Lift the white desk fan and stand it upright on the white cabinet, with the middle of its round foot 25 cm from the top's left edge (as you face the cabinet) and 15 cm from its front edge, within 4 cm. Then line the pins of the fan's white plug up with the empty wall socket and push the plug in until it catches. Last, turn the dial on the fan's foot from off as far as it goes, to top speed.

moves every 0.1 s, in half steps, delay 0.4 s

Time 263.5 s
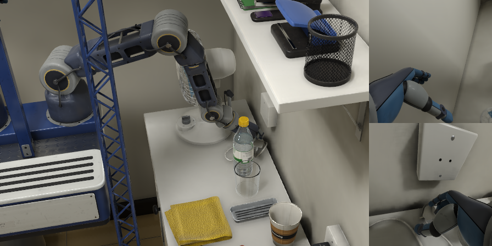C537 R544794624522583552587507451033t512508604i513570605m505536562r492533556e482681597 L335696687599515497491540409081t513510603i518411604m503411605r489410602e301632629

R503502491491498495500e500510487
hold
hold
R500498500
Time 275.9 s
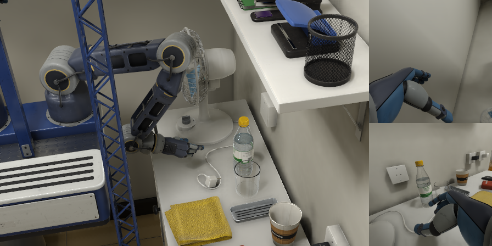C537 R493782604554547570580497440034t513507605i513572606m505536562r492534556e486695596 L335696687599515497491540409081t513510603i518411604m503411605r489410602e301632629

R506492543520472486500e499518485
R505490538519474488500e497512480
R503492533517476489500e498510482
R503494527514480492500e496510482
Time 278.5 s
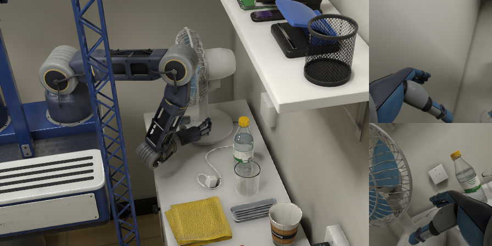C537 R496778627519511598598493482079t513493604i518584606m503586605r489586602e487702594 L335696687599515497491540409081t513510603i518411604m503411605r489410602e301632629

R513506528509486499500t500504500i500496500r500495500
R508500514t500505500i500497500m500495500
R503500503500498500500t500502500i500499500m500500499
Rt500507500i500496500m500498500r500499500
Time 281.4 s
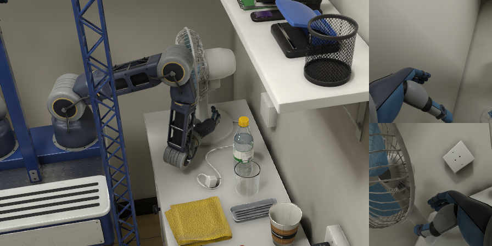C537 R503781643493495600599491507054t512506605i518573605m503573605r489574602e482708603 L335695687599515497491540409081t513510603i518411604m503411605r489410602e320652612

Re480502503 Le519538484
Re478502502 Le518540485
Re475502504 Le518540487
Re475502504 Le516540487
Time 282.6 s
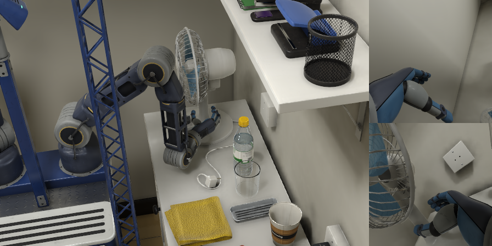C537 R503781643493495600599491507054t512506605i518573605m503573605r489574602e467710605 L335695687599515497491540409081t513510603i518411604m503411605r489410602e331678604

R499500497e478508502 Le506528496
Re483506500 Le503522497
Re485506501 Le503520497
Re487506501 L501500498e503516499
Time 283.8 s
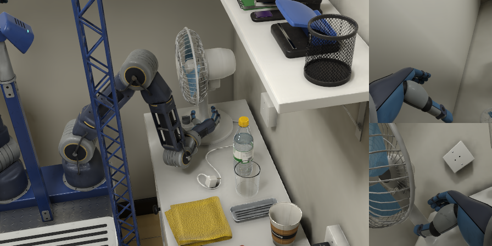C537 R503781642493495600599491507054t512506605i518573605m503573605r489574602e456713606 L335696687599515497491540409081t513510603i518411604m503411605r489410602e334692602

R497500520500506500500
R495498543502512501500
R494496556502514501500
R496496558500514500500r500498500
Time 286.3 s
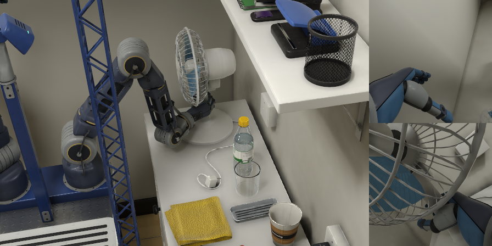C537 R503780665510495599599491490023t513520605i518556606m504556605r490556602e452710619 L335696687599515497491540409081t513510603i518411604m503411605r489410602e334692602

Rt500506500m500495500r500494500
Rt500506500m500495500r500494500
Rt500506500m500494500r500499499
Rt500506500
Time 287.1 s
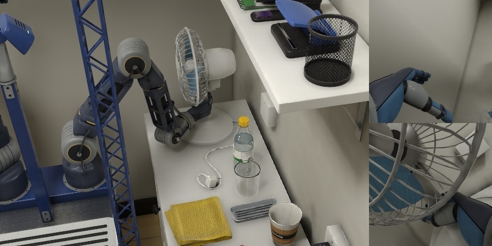C537 R503780665510495599599491490006t513533605i518559606m504544606r489544602e452710619 L335696687599515497491540409081t513510603i518411604m503411605r489410602e334692602

Rt502520488i499488495r501495498
Rt501517490m500496498
Rt501515492i500488496
hold
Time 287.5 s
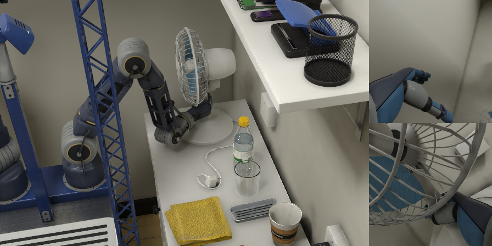C537 R503780665510495599599492490000t514543601i518551604m503540604r490543601e452710619 L335696687599515497491540409081t513510603i518411604m503411605r489410602e334692602

Rm500498499
R499496497
R500488496506500500500
R500480496511500498500
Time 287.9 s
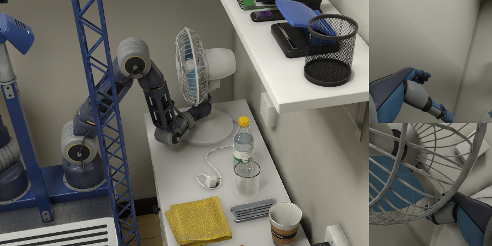C537 R503780665510495599599491490000t514544600i517551604m503538602r490541600e452710619 L335696687599515497491540409081t513510603i518411604m503411605r489410602e334692602

R500472496512502496500
R499466497512502496500
R501462498511500498500
R499456497509498499500
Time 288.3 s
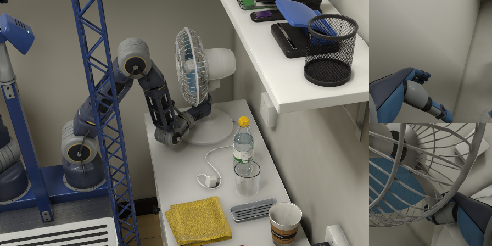C537 R503779665510490599599492490000t513544601i518550604m503537602r490540600e452711619 L335696687599515497491540409081t513510603i518411604m503411605r489410602e334692602

R494452493503494499500t504518489m501498499r500501501
R483456487498490499500
R471472474496482500500
R462486465496472500500t503516491
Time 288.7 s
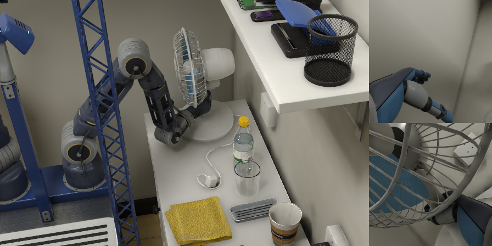C537 R503773665510481598599492488000t513544600i518550604m503537602r490540600e452710618 L335696687599515497491540409081t513510603i518411604m503411605r489410602e334692602

R458492459494468498500t502515491i499487495
R455494460494468498500t503516491i499488496
R460498464496470499500
R468506471496476499500
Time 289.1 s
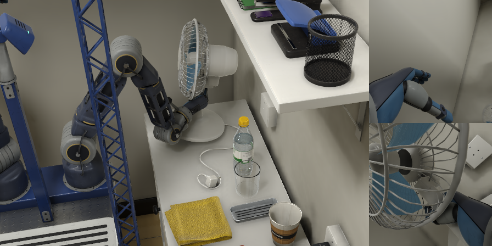C537 R497767660497478598600492501000t513546599i518551604m504538602r490541601e446706614 L335696687599515497491540409081t513510603i518411604m503411605r489410602e334692602

R481516482494486498500i499487495
R492522493494494498500
R496514499
R498502499494498500500
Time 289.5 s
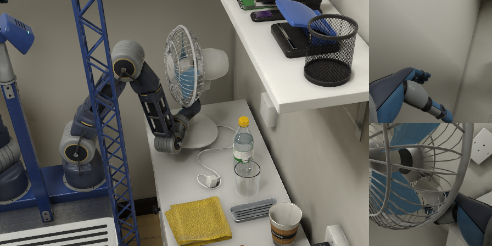C537 R488768653477478595597491522000t514546599i518551604m504538602r490541601e448707609 L335696687599515497491540409081t513510603i518411604m503411605r489410602e334692602

hold
hold
R497502501490500498500
R497508503488500498500
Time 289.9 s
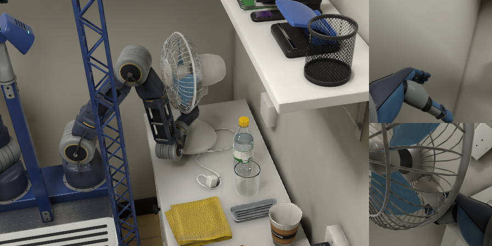C537 R487772652474479594597491525000t513546600i517551604m504537602r490541601e452710608 L335696687599515497491540409081t513510603i518411604m503411605r489410602e334692602

R498512506486500497500
R499512504486500497500
R498516506485500499500
R497520508487498500500
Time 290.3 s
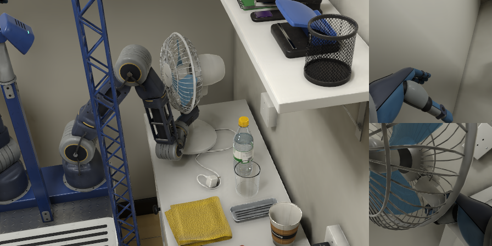C537 R487773652474481595596491525000t513546600i517551604m504537602r490541601e452710608 L335696687599515497491540409081t513510603i518411604m503411605r489410602e334692602

R499520508487498500500
R500520504487500500500
R505516491
R510512478497500501500
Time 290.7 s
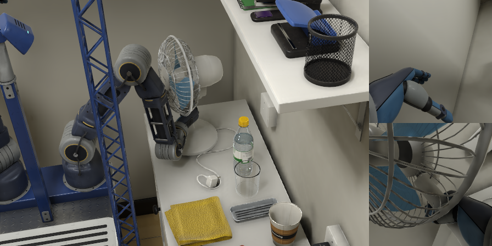C537 R486776652474490596596490525000t514547600i517551604m504537602r490541601e452710609 L335696687599515497491540409081t513510603i518411604m503411605r489410602e334692602

R514508467501502503500
R516506457
R515506452502502501500m500498499
R515510454502504501500t501513493i500490497
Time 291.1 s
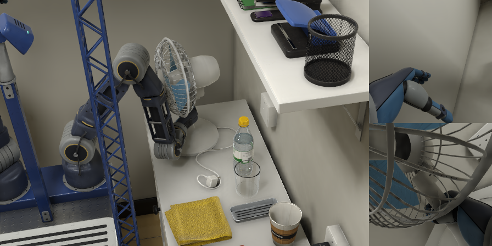C537 R486778652474496597596491525000t514547600i517551604m504537602r490541601e451709609 L335696687599514497491540409081t513510603i518411604m503411605r489410602e334692602

R514512467t500505498i500497499m500499500
R510510478t500499500i500501500m500501500r500501500
Rt499498500i499503500m500504500r500503500
Rt499497499i499505500m500507501r500506501
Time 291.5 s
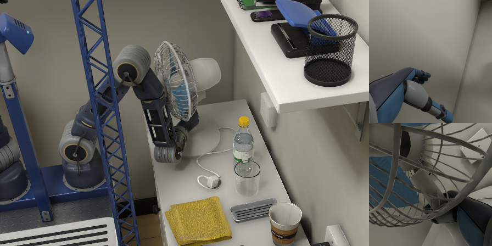C537 R487778646476495597597490523000t515546600i517552604m504537602r490542601e452710606 L335696687599515497491540409081t513510603i518411604m503411605r489410602e334692602

Rt497479501i500519500m500522502r500520501
Rt498469501i500529500m500530503r500525501
R503502492t497462499i501522500
Rt499479500i501507500m500515501r499513500
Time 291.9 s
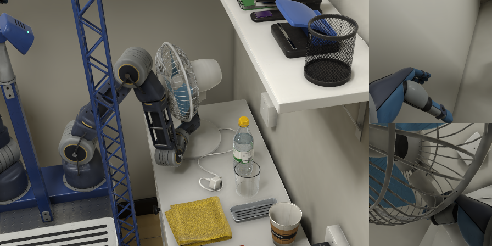C537 R488779645477495597597490523000t515538602i517555604m504540602r490544601e453710606 L335696687599515497491540409081t513510603i518411604m503411605r489410602e334692602

Rt500494500i501494500
Rt500503501i500492500m500503500
hold
hold
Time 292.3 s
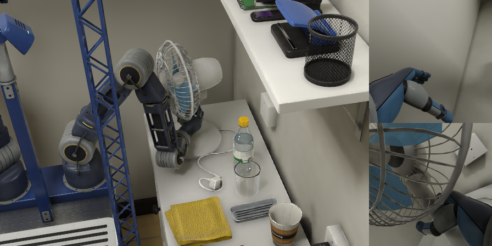C537 R489780643477495597597491522057t512504603i517579605m504568605r490569602e453711605 L335696687599515497491540409081t513510603i518411604m503411605r489410602e334692602

hold
hold
hold
Rt500506500i500494500m500495500r500495500
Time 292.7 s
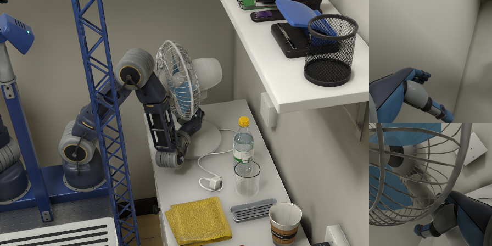C537 R489780643477494597597491523052t512507604i518572605m504571605r489571602e453711605 L335696687599515497491540409081t513510603i518411604m503411605r489410602e334692602

hold
Ri500494500r500495500
Rt500504500i500495500m500495500r500495500
Rt500504500i500495500r500495500
Ri500496500m499496500r500495500
Rt500504500i500496500m499496500r500495500
Ri500496500m500496500r500495500
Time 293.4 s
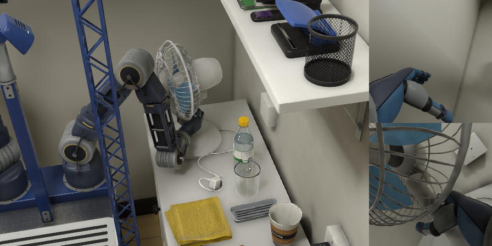C537 R489780643477495597597491523041t512513604i517566605m504567605r489566602e453711605 L335696687599515497491540409081t513510603i518411604m503411605r489410602e334692602

Rt500504500i500496500m500496500r500495500
Ri500496500m500496500r500495500
Rt500504500i500496500m500496500r500495500
Ri500496500m500496500r500495500
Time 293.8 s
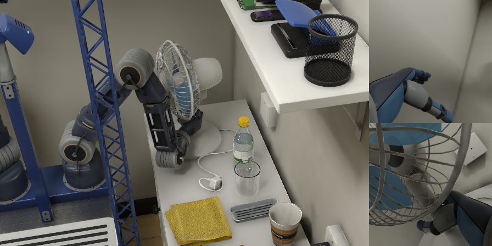C537 R489780643477495597597491523033t512516604i517561605m503562605r489561602e453711605 L335696687599515497491540409081t513510603i518411604m503411605r489410602e334692602

Rt500504500i500496500m500496500r500495500
Ri500498500m500496500r500495500
Rt500504500i500501500m500496500r500495500
R498498499t500504500i500502500m500496500r500495500
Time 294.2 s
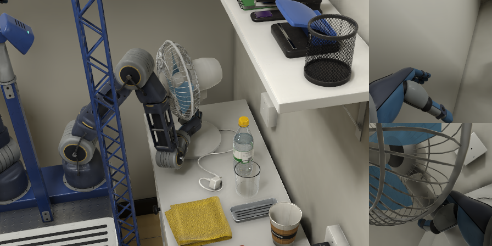C537 R489780643477495597597491523024t513520604i517556605m503557605r489555602e453711605 L335696687599515497491540409081t513510603i518411604m503411605r489410602e334692602

Rt500504500m500496500r500495500
Rt500504500m500496500r500495500
Rt500504500m500496500r500499500
Rt500504500m500495500
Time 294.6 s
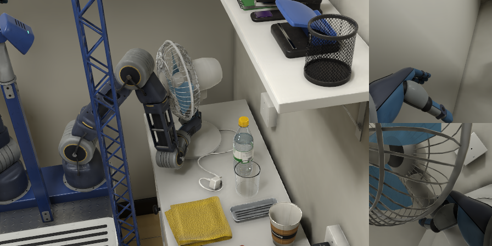C537 R489780643477495597597491523018t513524604i517554605m503553605r489549602e453711605 L335696687599515497491540409081t513510603i518411604m503411605r489410602e334692602

Rt500504500m500495500
Rt500504500m500495500
Rt500504500
Rt500501500m500499500r500498499
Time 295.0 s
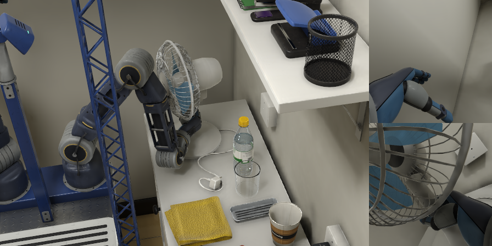C537 R489780643477495597597491523010t513529604i517556605m503547605r489546603e453711605 L335696687599515497491540409081t513510603i518411604m503411605r489410602e334692602

Rt501510496i500494498m500497498r501497499
Rt502521490i500488496m501494496r501496498
Rt504528485i499484494m501491495r501495498
Rt503523488i499488496r501495498
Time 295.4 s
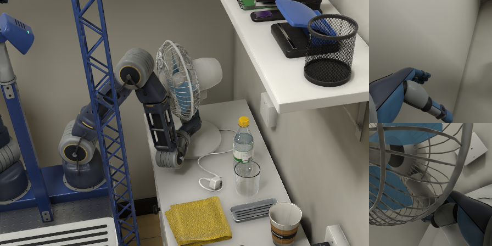C537 R489780644477495597597491523005t513532605i517556605m503543606r489546603e453711605 L335696687599515497491540409081t513510603i518411604m503411605r489410602e334692602

R502500490t502520489
R504500478t502519490
R507500469
R510500461
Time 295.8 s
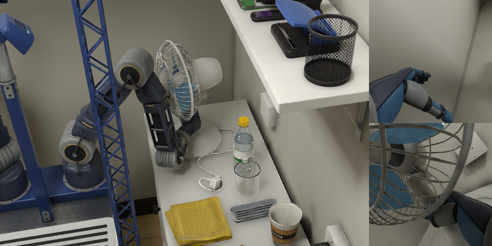C537 R488780644477494597597491523000t514539601i517550603m504541603r490544602e453711605 L335696687599515497491540409081t513510603i518411604m503411605r489410602e334692602

R509502465t500511495i500496499m500497498r500498499
R510502474499502502500t500501500i500501500m500501500r499500500
R509504482t500499500i500503500m500503500r500502500
Rt500497500i500504500m500504500r500504500
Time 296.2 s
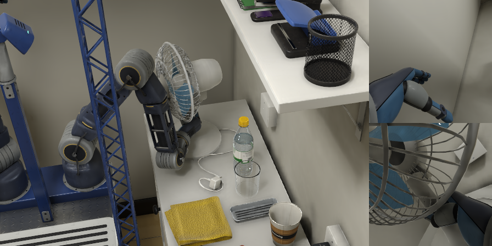C537 R488779642476494597597490524000t514537602i517549603m504540603r490544602e453711604 L335696687599515497491540409081t513510603i518411604m503411605r489410602e334692602

Rt498490500i500512502m500517501r500516500
Rt497475501i500526502m500530501r499527499
Rt498472500i500529500m500529499r500524499
Rt499481500i501519499r501515499
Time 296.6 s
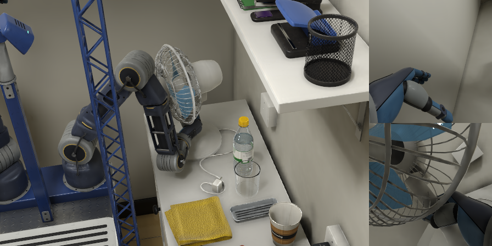C537 R489780639476494597597491523004t515532603i517552603m504544604r490547602e454712603 L335696687599515497491540409081t513510603i518411604m503411605r489410602e334692602

Rt500494500i501501500m500504500r501503500
Ri501491501m500498501
Rm500496501
Rr500499500
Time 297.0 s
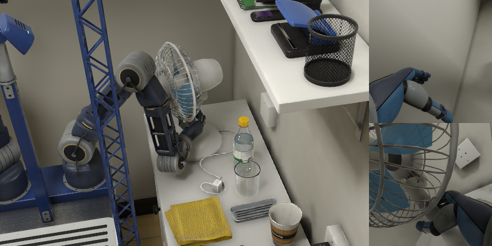C537 R490780638477494597597491523058t513507604i517580604m504574604r489573602e454712602 L335696687599515497491540409081t513510603i518411604m503411605r489410602e334692602

hold
hold
hold
hold
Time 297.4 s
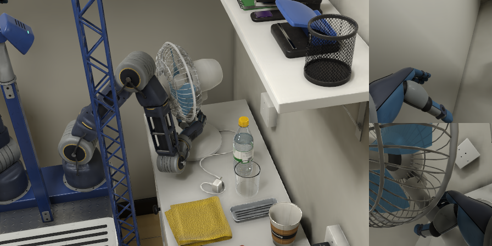C537 R490780638477494597597491523052t513507604i518572605m504571605r490572602e454712602 L335696687599515497491540409081t513510603i518411604m503411605r489410602e334692602

hold
R500498500
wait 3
R496498511t500503500i500498500r499498500
R493498525t500509500i499495500m500498500r499496500
R493496530t500504500i500498500m500499500r500496500
R494496528t501514499i500492500m500495500
R496498516t500498500i500499500m500497500
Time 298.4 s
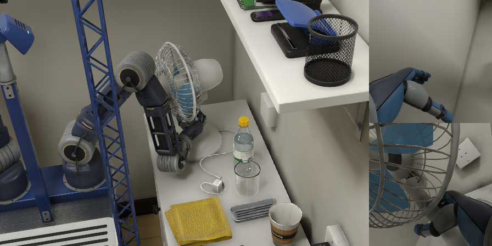C537 R490780638477494597597491522052t513507604i518572605m504571605r490572602e454712603 L335696687599515497491540409081t513510603i518411604m503411605r489410602e334692602

hold
hold
Rt500504500i500495500m500495500r500495500
Rt500504500i500495500
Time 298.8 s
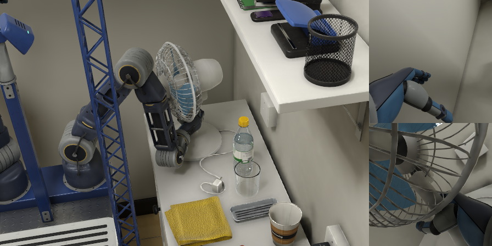C537 R488779644477494597597491523038t513517604i518566605m504569605r490568602e453711605 L335696687599515497491540409081t513510603i518411604m503411605r489410602e334692602

Ri500495500r500495500
Rt500504500i500495500m500496500r500495500
Rt500504500i500495500m500496500r500496500
Rt500504500i500495500m500496500r500496500
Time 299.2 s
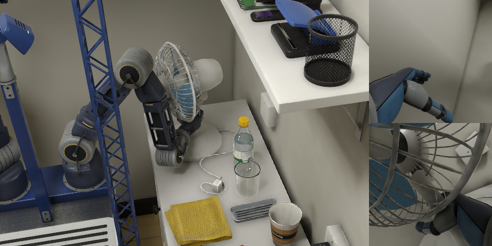C537 R488779645477494597597491523036t513515605i518563605m504564605r490565602e453710606 L335696687599515497491540409081t513510603i518411604m503411605r489410602e334692602

Rt500504500i500494500m500496500r500496500
Rt500504500i500494500m500496500r500496500
Rt500505500i500497500m500496500r500496500
Rt500505500i500501500m500496501r500496500
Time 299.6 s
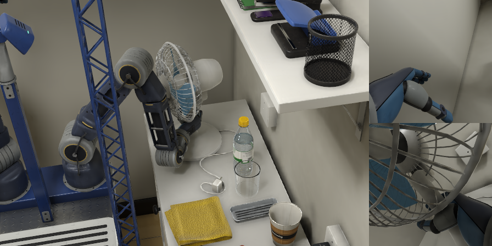C537 R488779645477494597597491523028t513519605i518558605m504560605r490560602e453711606 L335696687599515497491540409081t513510603i518411604m503411605r489410602e334692602

Rt500505500m500496501r500496500
Rt499505500m500495500r500496500
Rt499505500m500494500r500496500
Rt500505500m500494500r500496500
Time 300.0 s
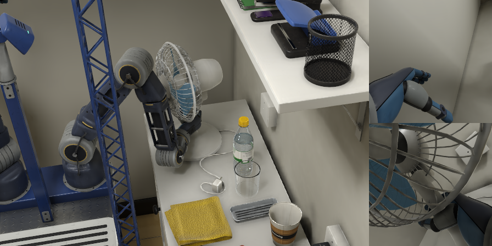C537 R488779645477494597597491523019t513523605i518554606m504555605r490556602e453711606 L335696687599515497491540409081t513510603i518411604m503411605r489410602e334692602

Rt500505500m500495500r500496500
Rt500505500m500494500r500496500
Rt500505500m500494500r500496500
Rt500503499i500497499m500499499r500497500
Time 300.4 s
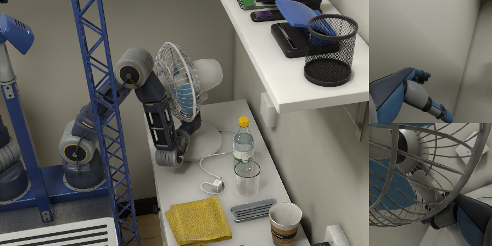C537 R488779645477494597597491523010t512530605i518556606m504549606r490550602e453711606 L335696687599515497491540409081t513510603i518411604m503411605r489410602e334692602

Rt501511496i500492498m500498498
R502498490t503520489i499486495m500496496
R503498480t504526485i499484494m500493496
R504498472t503521487
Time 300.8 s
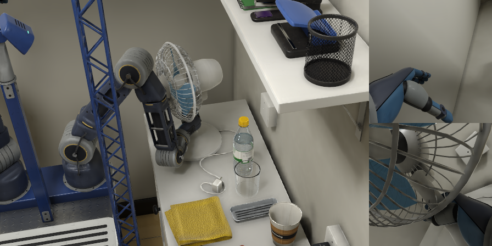C537 R488779645477494597597491523002t513534605i518556605m504543606r490546602e453711606 L335696687599515497491540409081t513510603i518411604m503411605r489410602e334692602

R506500466t502518490r500499500
R509502463t501517491
R508502467t501512493i500490496m500499499
R505502474t500505498i500497499m500499500
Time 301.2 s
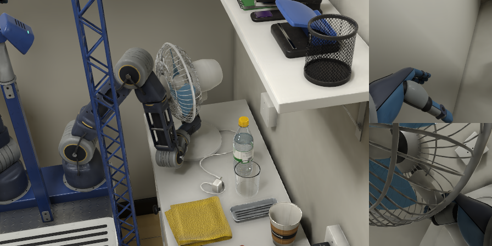C537 R488779643476494597597491523000t514543601i517550604m503539602r490545602e453710605 L335696687599515497491540409081t513510603i518411604m503411605r489410602e334692602

R504502482t500499500i500501500m500501500r500502500
Rt500497500i500503500m500504500r500504500
Rt500496500i500505501m500506501r500506500
Rt499477502i500519501m499523503r500518500
